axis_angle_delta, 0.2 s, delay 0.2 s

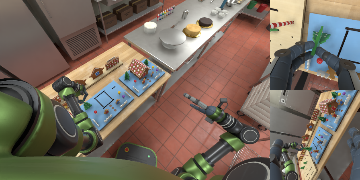R 417 -191 1247, 57 74 -36, 22 -56 -80, 126, tips 0 -75 146, 12 74 147, -12 74 147. L 351 490 1010, -19 8 -98, 88 -43 -21, 0, tips 0 8 144, 12 -9 146, -12 -9 146. Base. Camera 98 18 1773, 50 13 -86, 26 -97 0

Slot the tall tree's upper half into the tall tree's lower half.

right position: 0.0 0.0 0.0; rotation: 0.48 -0.88 0.00 0.1; thumb: 0.0 0.0 0.0
left position: -0.1 0.0 -1.7; gripper: 0.0; thumb: 0.0 -1.3 -0.6; index: 0.0 1.2 -0.5; middle: 0.0 1.2 -0.5
base: 0.0 0.0 0.0
